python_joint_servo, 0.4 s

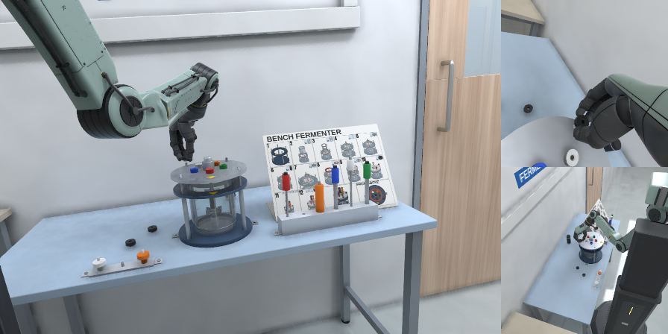R joints -54 20 86 33 -89 -61, 301 512 238, 0 0 -100, -50 86 0, 18, tips 19 36 149, 31 73 150, 8 74 150, -13 52 68. Torso joints 824. Base. Camera 321 -535 439, 17 95 -24, 98 -20 -8
arm.servo_j([-0.945, 0.345, 1.507, 0.584, -1.556, -1.073])
arm.gripper.move(0.018)
arm.move_thumb(0.019, 0.036, 0.149)
arm.move_index(0.031, 0.073, 0.150)
arm.move_middle(0.008, 0.074, 0.150)
arm.move_ring(-0.013, 0.052, 0.068)
torso.move(0.824)
base.move(0.000, 0.000, 0.000)

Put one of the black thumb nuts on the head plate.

arm.servo_j([-0.945, 0.339, 1.481, 0.584, -1.530, -1.091])
arm.gripper.move(0.004)
arm.move_thumb(0.023, 0.061, 0.141)
arm.move_index(0.028, 0.058, 0.145)
arm.move_middle(0.007, 0.063, 0.145)
